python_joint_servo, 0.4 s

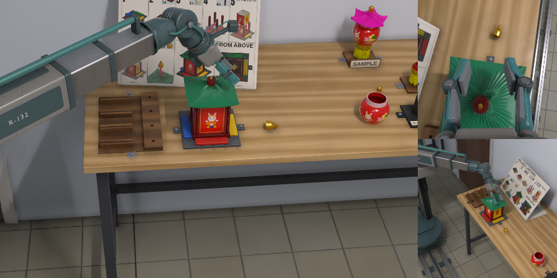R joints -36 92 100 100 -19 -58 -149, 720 417 196, 61 12 -78, 18 -98 -1, 46. Torso joints 662. Base. Camera 458 -1062 1284, 11 74 -66, 99 -11 3
arm.servo_j([-0.635, 1.606, 0.100, 0.100, -0.323, -1.010, -2.594])
arm.gripper.move(0.046)
torso.move(0.662)
base.move(0.000, 0.000, 0.000)

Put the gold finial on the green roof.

arm.servo_j([-0.549, 1.601, 0.167, 0.167, -0.188, -1.313, -2.547])
